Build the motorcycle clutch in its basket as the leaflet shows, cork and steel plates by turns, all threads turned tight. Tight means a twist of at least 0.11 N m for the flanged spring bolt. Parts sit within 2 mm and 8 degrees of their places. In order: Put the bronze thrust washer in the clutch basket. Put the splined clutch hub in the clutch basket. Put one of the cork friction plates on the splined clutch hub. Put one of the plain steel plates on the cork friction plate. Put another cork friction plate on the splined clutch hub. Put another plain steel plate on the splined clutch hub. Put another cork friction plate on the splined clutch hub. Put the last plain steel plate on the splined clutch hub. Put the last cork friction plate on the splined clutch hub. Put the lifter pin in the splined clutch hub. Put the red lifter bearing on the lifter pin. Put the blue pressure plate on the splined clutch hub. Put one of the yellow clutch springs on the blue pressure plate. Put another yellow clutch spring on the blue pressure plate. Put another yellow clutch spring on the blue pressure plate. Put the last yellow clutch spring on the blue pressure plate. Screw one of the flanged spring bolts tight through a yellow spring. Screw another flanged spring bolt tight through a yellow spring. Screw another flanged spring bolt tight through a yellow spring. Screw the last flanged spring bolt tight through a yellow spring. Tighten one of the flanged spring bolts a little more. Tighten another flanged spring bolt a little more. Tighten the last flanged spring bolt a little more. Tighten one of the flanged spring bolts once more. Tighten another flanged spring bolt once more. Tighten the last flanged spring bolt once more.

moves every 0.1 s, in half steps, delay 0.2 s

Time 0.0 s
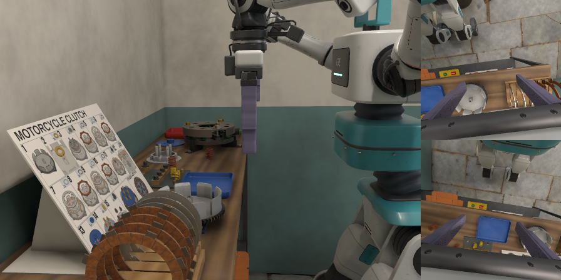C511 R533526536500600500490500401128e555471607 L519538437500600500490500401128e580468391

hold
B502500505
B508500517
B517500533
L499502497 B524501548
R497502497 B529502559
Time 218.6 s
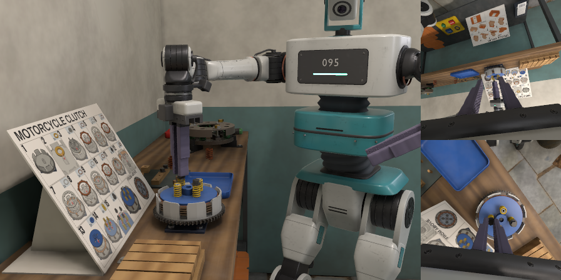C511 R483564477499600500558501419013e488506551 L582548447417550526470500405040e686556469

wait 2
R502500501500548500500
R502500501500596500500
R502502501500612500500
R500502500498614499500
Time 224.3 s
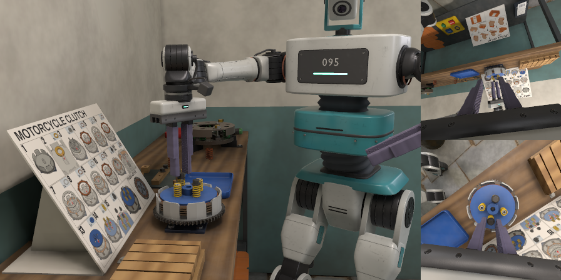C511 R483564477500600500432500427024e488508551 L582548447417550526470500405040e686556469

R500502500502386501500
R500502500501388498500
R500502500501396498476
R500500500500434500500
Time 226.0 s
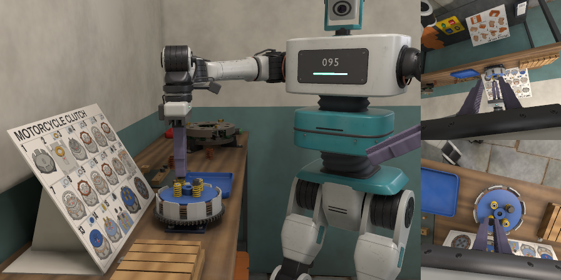C511 R483564477500600500494500400013e488507551 L582548447417550526470500405040e686556469

R500500500500614500500
R500500500500612500500
R500500500499612502500
R500502500499614502500
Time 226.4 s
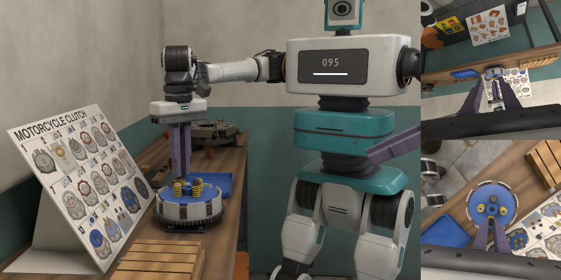C511 R483564477500600501413500450013e488509550 L582548447417550526470500405040e686556469

R500502500499614502500
R500502500499614502500
R500502500500614500500
R500502500498612499500
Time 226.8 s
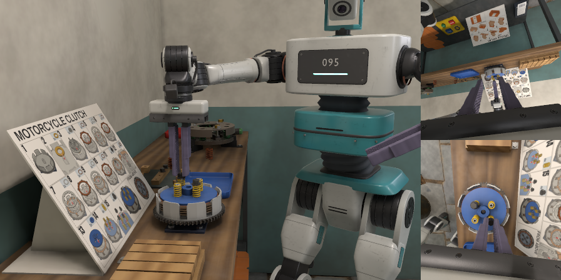C511 R483564477500600501403499523013e488510550 L582548447417550526470500405040e686556469

R500502500499612502500
R500502500500614500500
R500502500500614500500
R500502500500614500500
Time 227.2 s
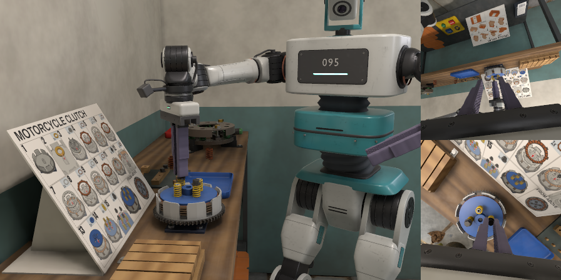C511 R483564477499600500465500594013e488511550 L582548447417550526470500405040e686556469

R500502500500614500500
R500502500499614502500
R500502500499612502500
R500502500500612500500
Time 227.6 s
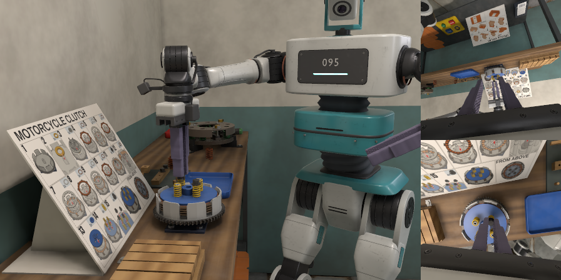C511 R483564477500600500550500587013e489513550 L582548447417550526470500405040e686556469

R500502500500606500511e506518496
R500502500500566500500
R500502500500522500500
hold
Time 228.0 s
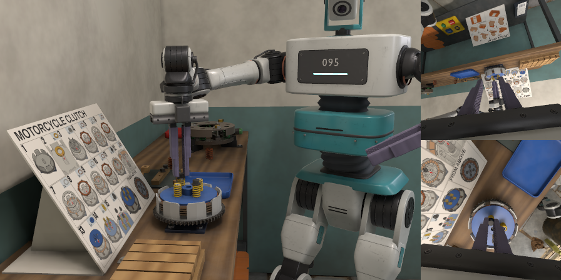C511 R483564477499600501598500520013e489515549 L582548447417550526470500405040e686556469

hold
hold
R500496500500452500500
R500494500500404500500
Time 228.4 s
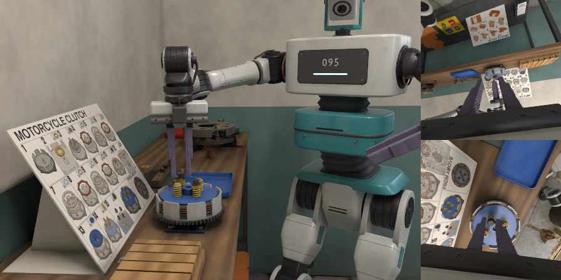C511 R483565477499600501599500511024e490516549 L582548447417550526470500405040e686556469

R501496498500388500500
R501498498500386500500
R498500499501386498500
R499500502501386498500
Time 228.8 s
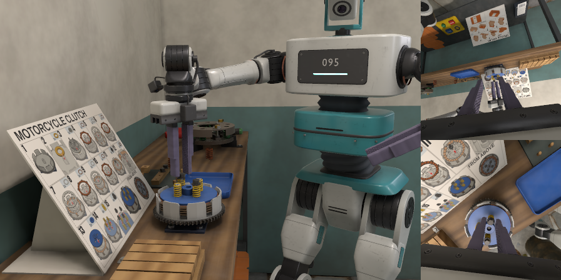C511 R483564477499600500570500571024e489514549 L582548447417550526470500405040e686556469

R500500500500386500500
R500500500500388500500
R500500500500388500500
R500500500500386500500
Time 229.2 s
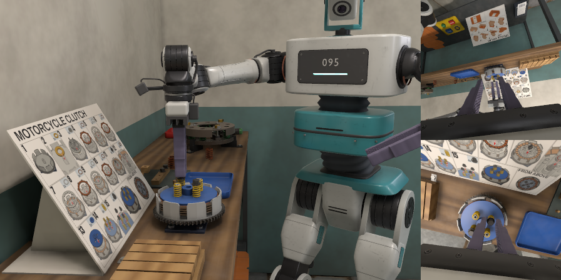C511 R483564477500600501490499599024e489512550 L582548447417550526470500405040e686556469

R500498500500386500500
R500498500500388500500
R500500500501388498500
R500500500501386498500
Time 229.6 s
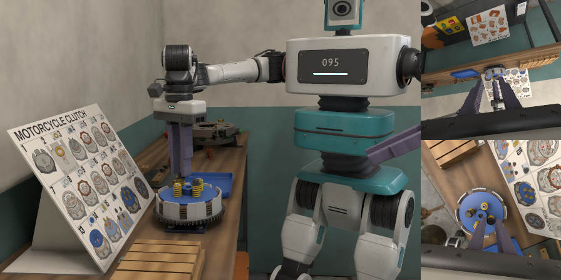C511 R483564477499600500417499556024e488510550 L582548447417550526470500405040e686556469

R501500498500386500500
R500500500500386500500
R500500500500386500500
R500500500500388500500
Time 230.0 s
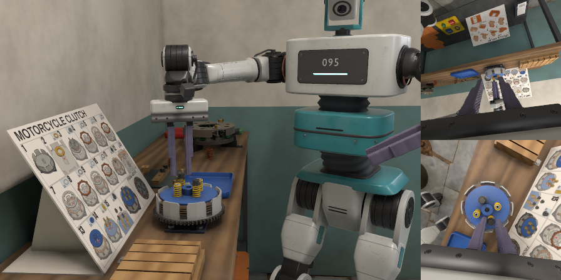C511 R483564477499600500404500473024e488509550 L582548447417550526470500405040e686556469

R500500500500388500500
R500500500500386500500
R500500500502386501500
R500502500502388501500
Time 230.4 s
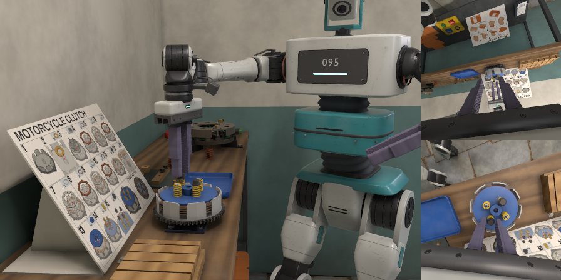C511 R483564477499600500459499409024e488508551 L582548447417550526470500405040e686556469

R500502500503388499500
R499502502501394498476
R500500500500434500500
R500500500500478500500
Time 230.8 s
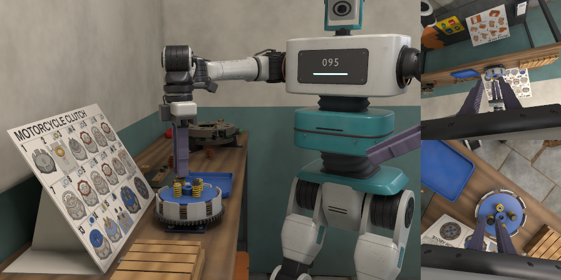C511 R483564477500600500542501409024e488507551 L582548447417550526470500405040e686556469

hold
hold
hold
hold
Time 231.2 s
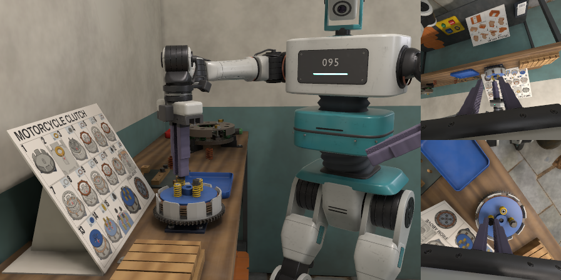C511 R483564477500600500559500419013e488506551 L582548447417550526470500405040e686556469

hold
R500500500500548500500
R500500500500596500500
R500500500499612502500
R500500500499614502500
R500500500500614500500
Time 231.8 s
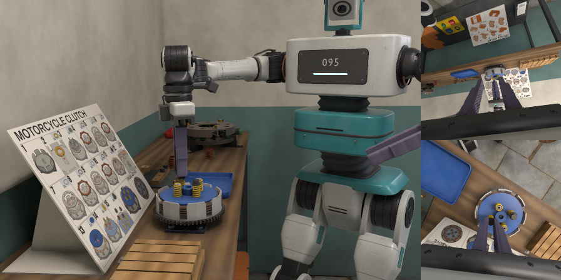C511 R483564477500600500516500401013e488507551 L582548447417550526470500405040e686556469

R500502500498614499500e501514498
R500502500498612499500
R500502500500612500500
R500502500500614500500
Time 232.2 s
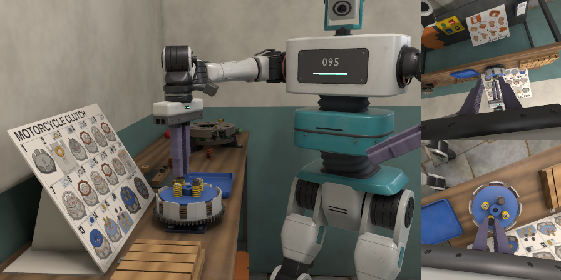C511 R483564477500600500443500418013e488508551 L582548447417550526470500405040e686556469

R500502500500614500500
R500502500499614502500
R500502500499614502500
R500502500500612500500
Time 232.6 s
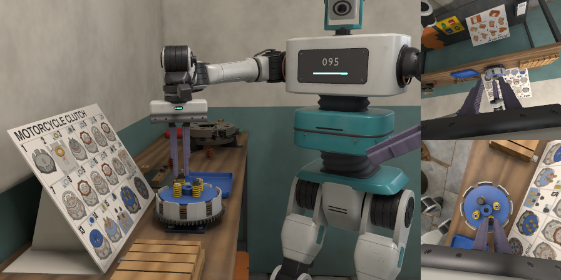C511 R483564477500600500400500502013e488510550 L582548447417550526470500405040e686556469

R500502500500612500500
R500502500500614500500
R500502500500614500500
R500502500499614502500
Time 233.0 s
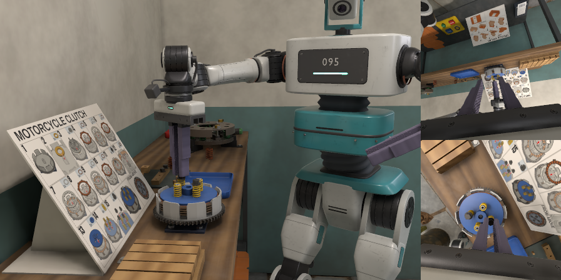C511 R483564477500600500437499578013e488511550 L582548447417550526470500405040e686556469

R500502500499614502500
R500502500500612500500
R500502500498612499500
R500502500498614499500
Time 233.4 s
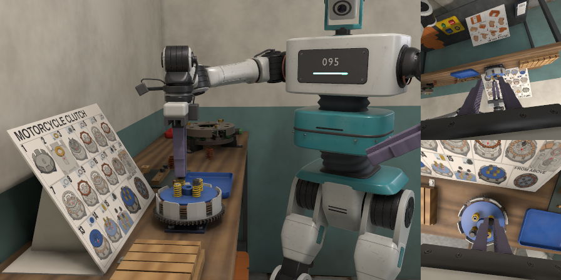C511 R483564477499600500519500598013e489512550 L582548447417550526470500405040e686556469

R500502500500614500500
R501502498500614500500
R501502498500606500511e505516498
R500502500500564500500
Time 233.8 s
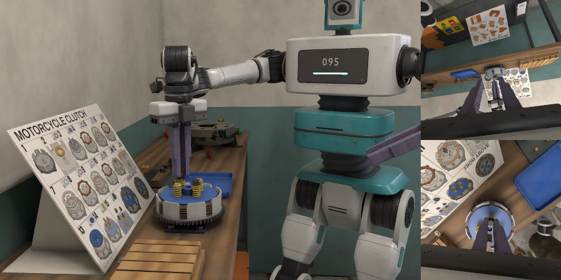C511 R483564477500600500587500548013e489514550 L582548447417550526470500405040e686556469

R500502500500522500500
hold
hold
hold
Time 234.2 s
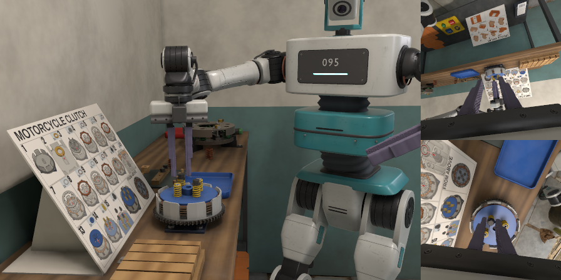C511 R483565477500600500599500510024e490516549 L582548447417550526470500405040e686556469

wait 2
R500496500500452500500
R500494500500402500500
R501496498500388500500
R501500498500388500500
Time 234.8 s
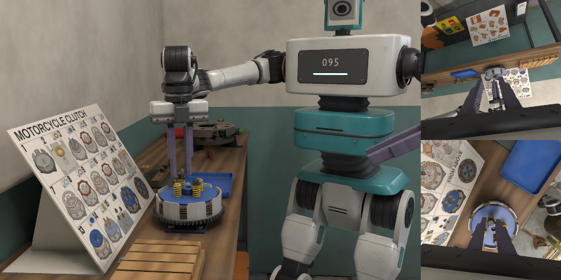C511 R483564477500600500594500535024e489515549 L582548447417550526470500405040e686556469

R498500499500386500500
R499500502500386500500
R500500500500388500500
R500500500500386500500
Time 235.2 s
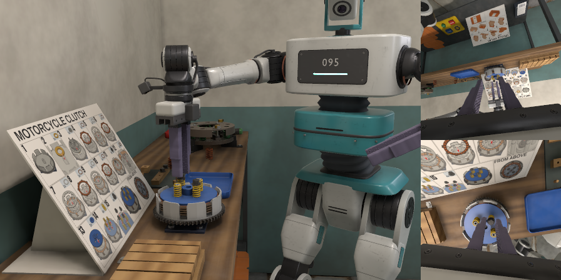C511 R483564477500600500533500594024e489513549 L582548447417550526470500405040e686556469

R500500500500386500500
R500500500500388500500
R500500500501388498500
R500500500500386500500
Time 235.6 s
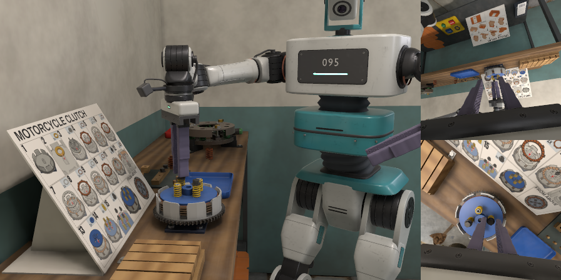C511 R483564477499600500449500586024e488511550 L582548447417550526470500405040e686556469

R501500498500386500500
R500500500500386500500
R500500500500386500500
R500500500502388501500
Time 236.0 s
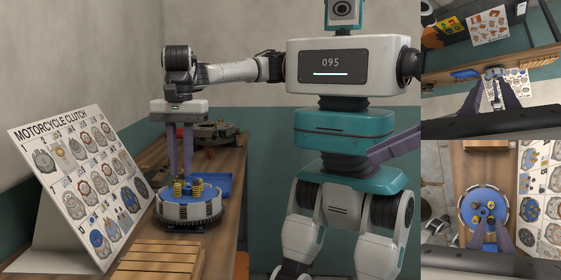C511 R483564477500600500401500516024e488510550 L582548447417550526470500405040e686556469

R500498500502388501500
R500500500501386498500
R500500500501386498500
R500500500500388500500
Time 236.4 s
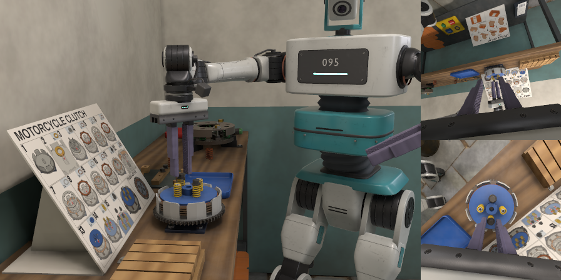C511 R483564477499600500424500435024e488508550 L582548447417550526470500405040e686556469

R500502500500386500500
R500502500500386500500
R500502500500388500500
R500502500502396501476
